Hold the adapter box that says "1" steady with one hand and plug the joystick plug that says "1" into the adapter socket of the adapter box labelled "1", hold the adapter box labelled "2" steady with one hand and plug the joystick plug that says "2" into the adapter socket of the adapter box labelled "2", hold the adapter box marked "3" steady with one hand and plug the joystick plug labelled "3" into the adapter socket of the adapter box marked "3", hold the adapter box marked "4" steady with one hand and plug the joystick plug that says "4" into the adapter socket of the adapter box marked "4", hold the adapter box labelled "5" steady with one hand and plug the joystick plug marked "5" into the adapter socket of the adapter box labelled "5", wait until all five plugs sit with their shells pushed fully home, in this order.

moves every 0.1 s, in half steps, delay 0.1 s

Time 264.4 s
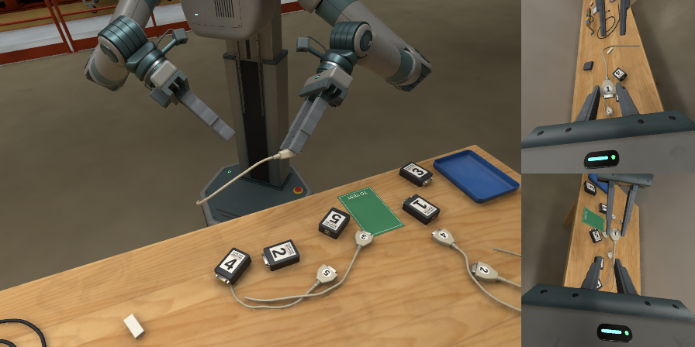C541 R477595390569566470521442421030e387586474 L503602387446558439471555578038e595604478

R522518493 L468504504
R510510497 L484502501498504500500
hold
hold
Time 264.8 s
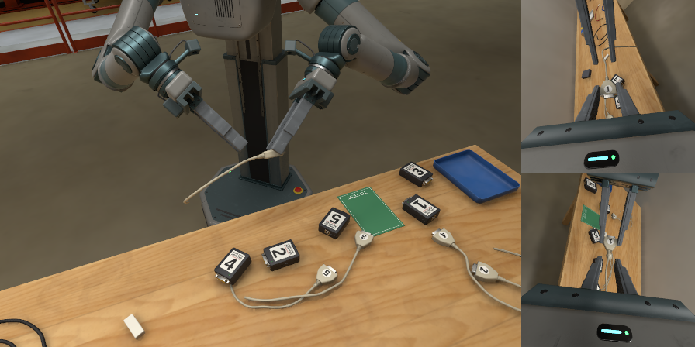C541 R482599387568566470522441422030e391587473 L497603388444557441478559578038e593605475

R500498504
hold
hold
hold
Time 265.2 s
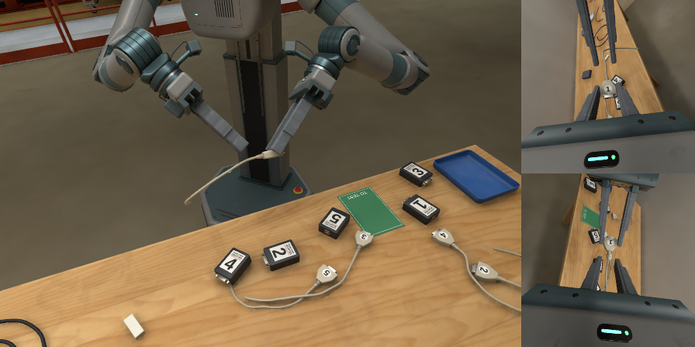C541 R482599388568566470522441422030e391587473 L496603388443557440477559578038e593605475

hold
R498494506
hold
hold
